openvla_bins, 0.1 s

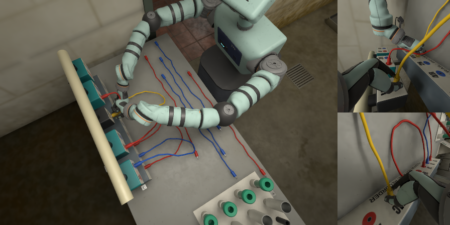R -270 -46 935, -71 31 64, 47 88 9, 8, tips 13 25 105, 13 54 105, 5 36 60. L -227 7 757, -60 50 63, 50 84 -20, 6, tips 15 -27 105, 13 -52 106, 5 -38 53. Base. Camera 912, -2 -34 -94

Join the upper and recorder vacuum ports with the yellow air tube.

132 126 129 126 125 128 35 128 128 128 128 128 128 128 128 129 132 126 129 126 126 129 31 128 128 128 128 128 128 128 128 128 128 128 128
